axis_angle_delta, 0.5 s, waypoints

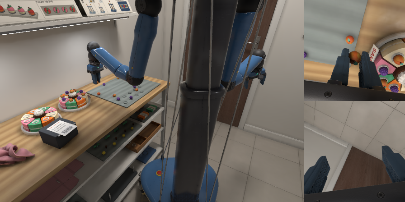R 281 -495 94, 21 -29 -93, 3 96 -29, 94. L 313 557 120, 7 9 -99, -84 55 -1, 21. Base. Camera -778 236 603, 86 -4 -51, -4 -100 0

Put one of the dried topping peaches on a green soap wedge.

right position: 0.0 0.0 0.0
left position: -17.1 11.5 1.1; rotation: 0.06 0.99 0.10 3.1; gripper: 1.6
base: 0.0 0.0 0.0
